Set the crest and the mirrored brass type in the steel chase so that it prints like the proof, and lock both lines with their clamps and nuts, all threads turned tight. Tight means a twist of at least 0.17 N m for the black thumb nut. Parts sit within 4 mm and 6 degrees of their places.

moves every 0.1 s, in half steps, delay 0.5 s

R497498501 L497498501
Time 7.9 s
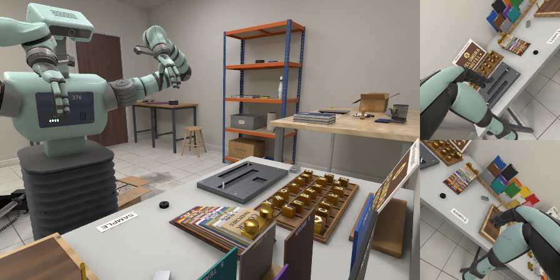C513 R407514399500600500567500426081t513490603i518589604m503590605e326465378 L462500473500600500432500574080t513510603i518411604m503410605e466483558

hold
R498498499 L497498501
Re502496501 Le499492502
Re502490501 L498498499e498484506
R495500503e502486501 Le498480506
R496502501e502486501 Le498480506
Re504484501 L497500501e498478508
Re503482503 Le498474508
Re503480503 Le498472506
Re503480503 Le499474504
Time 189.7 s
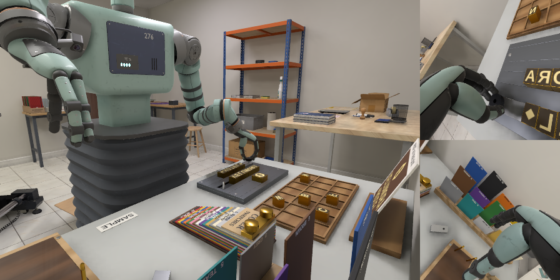C513 R455514325500600500576500435081t513490603i518589604m503590605e363461330 L536565462500600500403500475018t513475604i520445605m505445605e486532526

hold
hold
L501500503500538500500t501486495i499505499m500507498e553454552
L501500503500578500500t501484495i499506499
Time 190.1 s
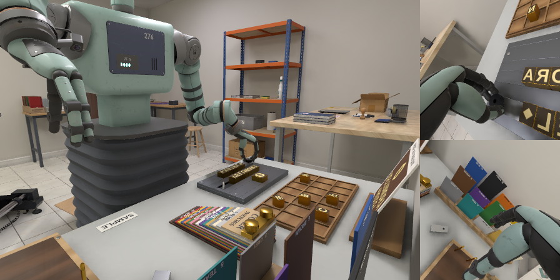C513 R455514325500600500576500435081t513490603i518589604m503590605e363461330 L536567462500600499403500475018t513475604i520445605m505445605e486532526

L501498503500592500500e616372591
L501498503500598500500m500508497
L502500501499600502500t500485495
L500500500499600502500
L500498500499600502500
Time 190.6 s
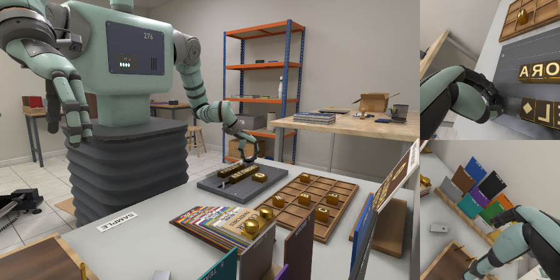C513 R455514325501600500576500435081t513490603i518589604m503590605e363461330 L536567462500600500400500495017t513475604i520445605m505445605e490528531

L500498500499596502500
L500498500499578502500
L500498500499560502500
L500498500499552502500
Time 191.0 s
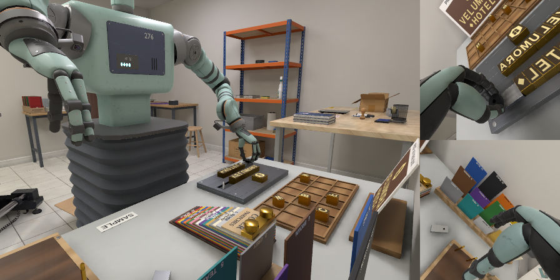C513 R455514325500600500576500435081t513490603i518589604m503590605e363461330 L536567462501600500429500571016t514475604i520446605m505446605e518493546

L499498497499550502500
L499498497498544499500
L499498497498536499500
L499498497500532500500
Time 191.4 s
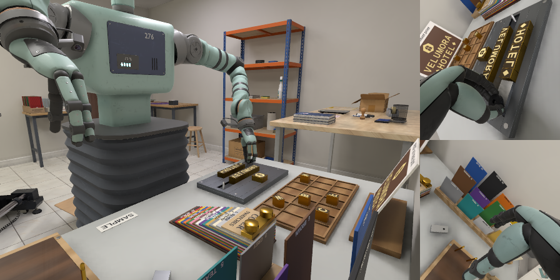C513 R455514325500600500576500435081t513490603i518589604m503590605e363461330 L536567462500600500477500597016t514475604i520446605m505446605e529478542

L501498498502532501500
L501498498502534501500t498484495i499504499m501506498e538466424
L499498497500544500500
L499498497500568500500e534474406
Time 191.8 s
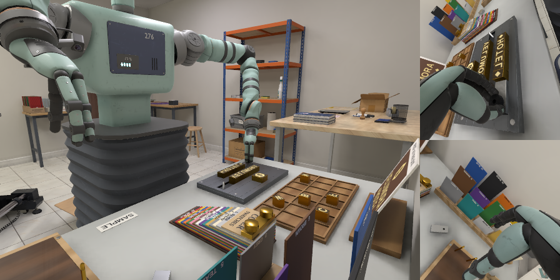C513 R455514325500600500576500435081t513490603i518589604m503590605e363461330 L536567462500600499515501599016t514475604i520446605m505446604e543465528

L499498497501590498500
L499498497503598499500
L499496497502600501500e513504426
L498498499502600501500e509512446
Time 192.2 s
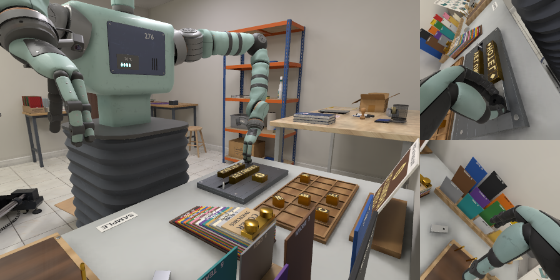C513 R455514325500600500576500435081t513490603i518589604m503590605e363462330 L536567462500600499541501591016t514475604i520446605m505446604e551457512

L498498499503600499500e506518454
L498498499503600499500e504516453
L498498499501598498500e502518459
L498498499501598498500e502524467
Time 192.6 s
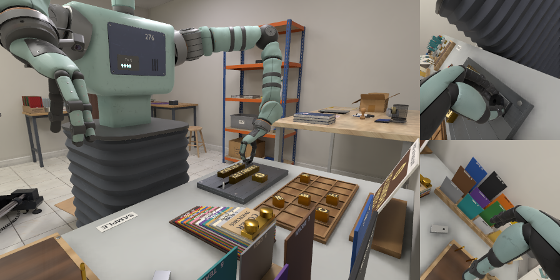C513 R455514325500600500576500435081t513490603i518589604m503590605e363461330 L536567462500600499591501542017t514475604i520446605m506446605e555455494

L498498499501598498500e501526471
L498498499500594500500e499524468
L498498499500578500500
L498498499501544498500
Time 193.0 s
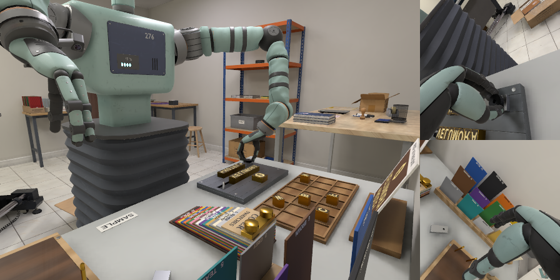C513 R455514325500600500576500435081t513490603i518589604m503590605e363461330 L536567462500600499597500478017t513475604i520446605m506445605e556458487

hold
hold
L499496504t500490497i499503499m500505498
L499496504500494500500t500498500i500501500m500501500
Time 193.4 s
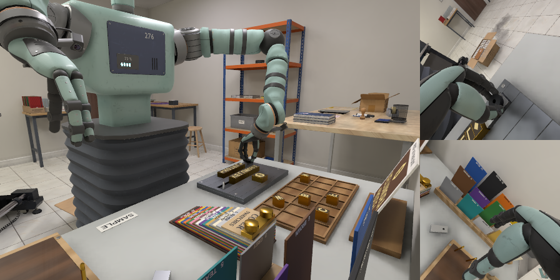C513 R455514325500600500576500435081t513490603i518589604m503590605e363461330 L537567462499600499554500416017t513474604i520445605m506445605e556462478

L497496503500458500500t500501500i500499500m500499500
L497496503500420500500t500501500i500498500m500498500
L499498504500402500500t500501500i500498500m500498500
L501498504498396499500t500501500i500497500m500497500
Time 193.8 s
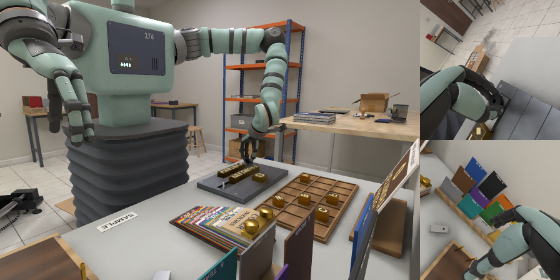C513 R455514325500600500576500435081t513490603i518589604m503590605e363461330 L537567462500600500549500413017t513475604i520445605m506445605e556462477

L499498502497392501500t501505500i500495500m500496500
L499498502497392501500t501505500i500496500
L499498502498392499500
L497498501498392499500t500502500
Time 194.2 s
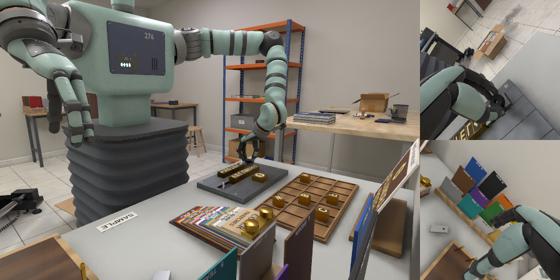C513 R455514325500600500576500435081t513490603i518589604m503590605e363461330 L536567462500600500580500440021t512477605i520443606m506443605e557463484

L497498501498392499500
L499496502498392499500
L499496502497392501500
L498498499498392499500
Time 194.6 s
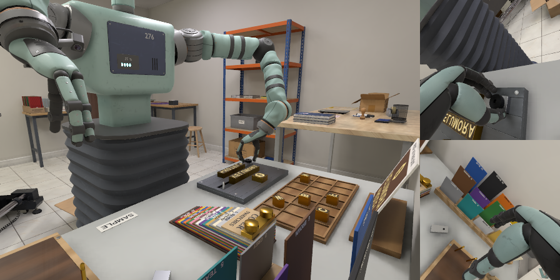C513 R455514325500600500576500435081t513490603i518589604m503590605e363461330 L536567462500600500598500518030t513482605i520439606m506439605e554465504

L498498499498394499500
L498496499498394499500
L496496501500392500500
L496496501500392500500
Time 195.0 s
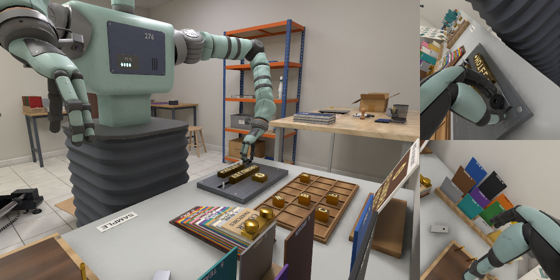C513 R455514325500600500576500435081t513490603i518589604m503590605e363461330 L536567462500600500553500585031t513483605i520439606m506439605e547464520

L497498501501392498500
L497498501499392497500e508566480
L496496501499394497500
L496496499501394498500
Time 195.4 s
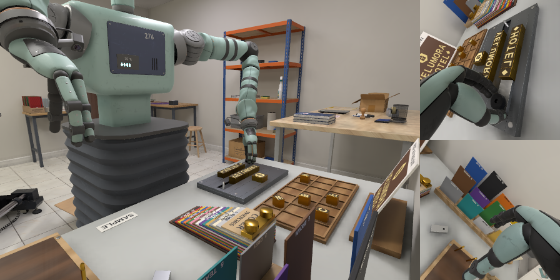C513 R455514325500600500576500435081t513490603i518589604m503590605e363461330 L537567462499600500464500593031t513483605i520439606m506439605e542466529

L496498499501398498500e477608480
L496500499501412498500e450620499
L496500501502448501500e455584505
L497498503500482500500
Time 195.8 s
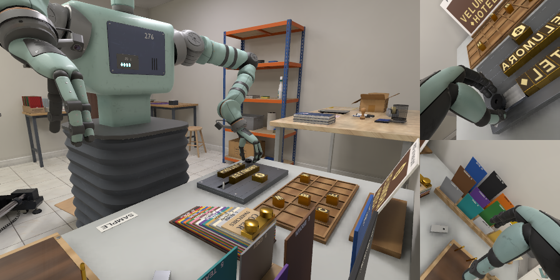C513 R455514325500600500576500435081t513490603i518589604m503590605e363461330 L537567462499600499411500546031t513483605i520439606m506439605e543475527

hold
L498498499501500498500
L498498499
hold
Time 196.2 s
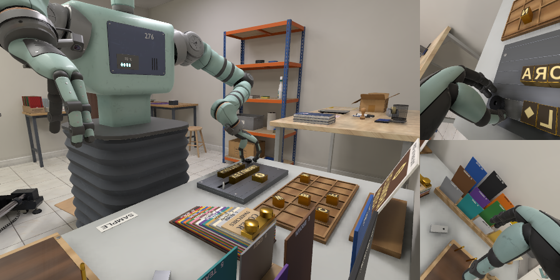C513 R455514325500600500576500435081t513490603i518589604m503590605e363461330 L536567462499600500403499476031t513483605i520439606m506439605e536500524

Lt500496500i500504500m499503500
Lt500494500i500506500m499505500
L498498499i500506500m500505500e492508504
Lt500495500i500506500m500505500e492508504
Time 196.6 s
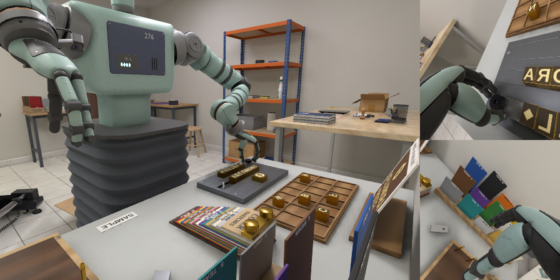C513 R455514325500600500576500435081t513490603i518589604m503590605e363461330 L536567462500600500403500475031t513483605i520439606m506439605e535501524

L499498502500506500500t500499500i500502500m500503500
L499498502500538500500t501494498i500503499m500502499e495478528
L499498502500574500500t501486496i499507498m500505498
L499498502500592500500t502478492i498511496m500508496
L499496502498598499500t502477492i498512496m500509496
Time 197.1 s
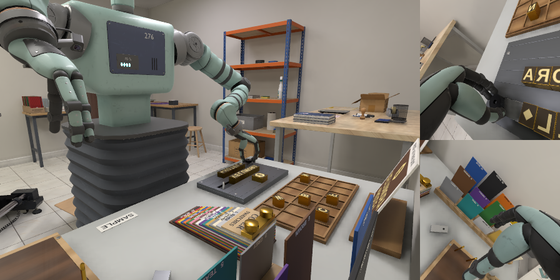C513 R455514325500600500576500435081t513490603i518589604m503590605e363461330 L536567462500600500403500475023t513479605i520444606m505443605e534502524

L499496502498598499500t502476491i498513495m499510496
L500496500500598500500i498513496
L499496502500600500500m500509497
L501496503499600502500t501477491i498512496
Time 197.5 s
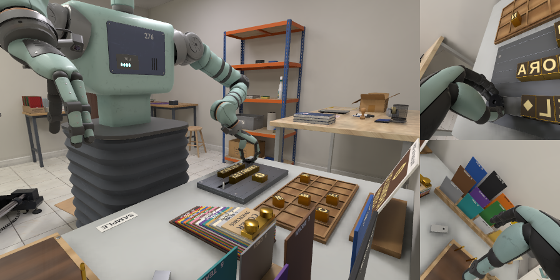C513 R455514325500600500576500435081t513490603i518589604m503590605e363461330 L536567462500600500400500504018t513477604i520446606m505446605e534496529

L501496503499598502500
L500496500500598500500
L501496498500598500500t500479492
L501496498500598500500e551462417
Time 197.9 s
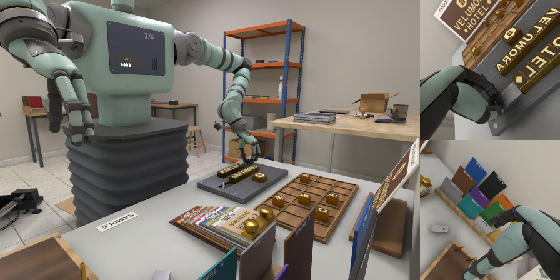C513 R455514325500600500576500435081t513490603i518589604m503590605e363461330 L536567462501600500436500577016t513475604i520447605m504447604e537474534

L500496500500598500500t501480493i498510497m500508497
L499496502504598501500m500506497e539484416
L500496500503598499500t501481494
L500496500503600499500i498509497
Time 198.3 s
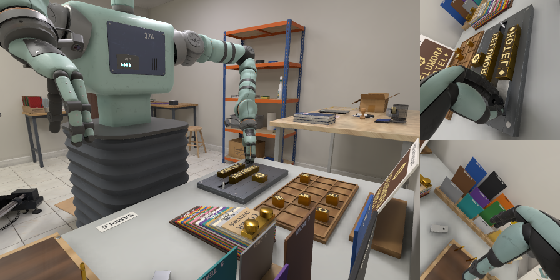C513 R455514325500600500576500435081t513490603i518589604m503590605e363461330 L536567462501600500497500600016t513475604i520447605m505446605e541467531

L500496500502600501500t500482494e522506429
L500496500502598501500
L500496500503598499500i499510497e513508431
L500496500501598498500t502479492i498511496m499509496e508510440
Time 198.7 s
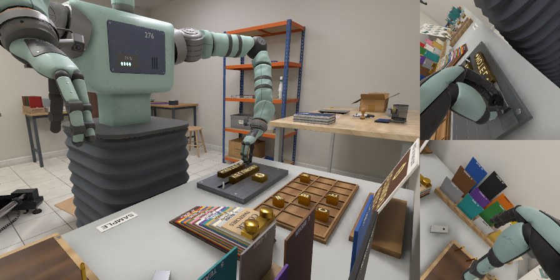C513 R455514325500600500576500435081t513490603i518589604m503590605e363462330 L536567462500600499566501575016t513476604i520447605m505447605e550461514

L498496499501598498500t502478492i498512496
L498496499501598498500m500510496e503504430
L498496499500594500500e500502439
L498496499500582500500e499508458
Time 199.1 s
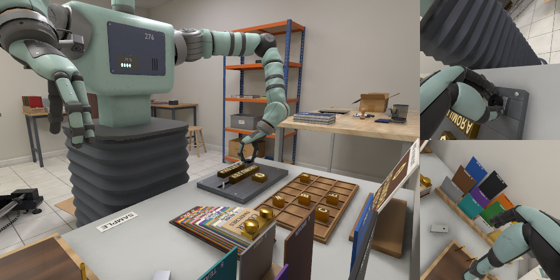C513 R455514325500600500576500435081t513490603i518589604m503590605e363461330 L536567462500600499600500500016t512476604i520447605m505446605e556462495

L497496501501548498500
L499496502501516498500
Lt501481493i498510496m500508497
L499496502500500500500t501485495i498508497m500506498
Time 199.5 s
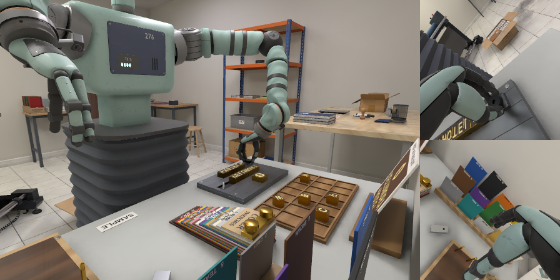C513 R455514325500600500576500435081t513490603i518589604m503590605e363461330 L536568462500600499579500439016t512475604i520447605m504446604e557463484

Lt501489497i499506498m500504498
L499494502t500496499i500502499m500502499
L497494501500494500500t500501500i500499500m500500499
L497494501500458500500t500501500m500499500
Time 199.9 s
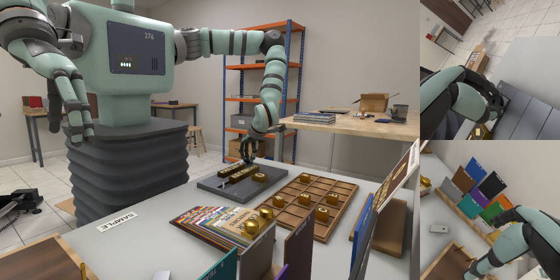C513 R455514325500600500576500435081t513490603i518589604m503590605e363461330 L536567462500600500549500413016t512475604i520447605m505446605e556464479

L499494502500420500500t500501500i499499500m500498500
L499496502500402500500t500502500i500498500m500497500
L499498502498394499500t501505500i500494500m500494500
L499498502498392499500t501505500i500494500
L499498502498392499500t501503500m500497501
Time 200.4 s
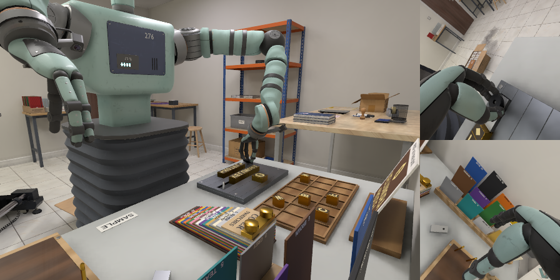C513 R455514325500600500576500435081t513490603i518589604m503590605e363461330 L536567462500600500561500421020t512478604i521445605m505445604e556464482

L499498502498392499500
L499498502497392501500
L499498502497392501500
L497498501498392499500
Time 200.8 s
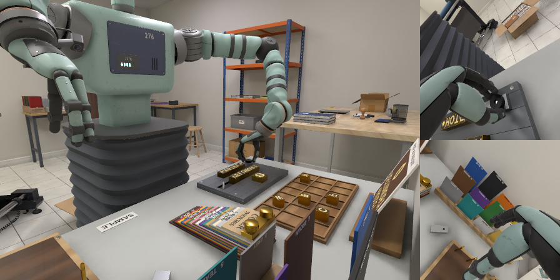C513 R455514325500600500576500435081t513490603i518589604m503590605e363461330 L536567462500600500599500487029t512482604i521440605m505440605e555466500

L497496501498392499500
L497496501498392499500
L498498499498392499500
L498496499498392499500
